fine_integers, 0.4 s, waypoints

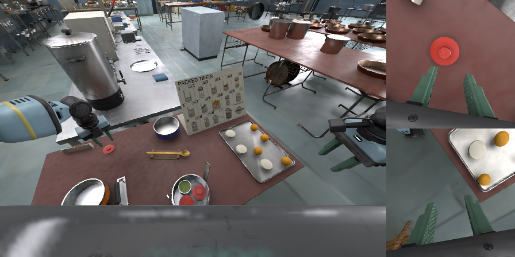R 310 -400 246, 0 0 -100, 100 4 0, 42. L 496 423 80, 0 0 -100, 70 -72 0, 40. Base. Head 0 49. Camera 131 0 588, 66 0 -75, 0 -100 0
30993,-40015,24591,21708,22678,40,4157,49649,42299,8032,29086,11806,26,4029,0,0,0,0,8495

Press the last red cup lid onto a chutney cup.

30984,-40038,24585,21707,22681,39,4157,49788,44405,7043,29096,11787,62,4029,1,-1,0,0,8477
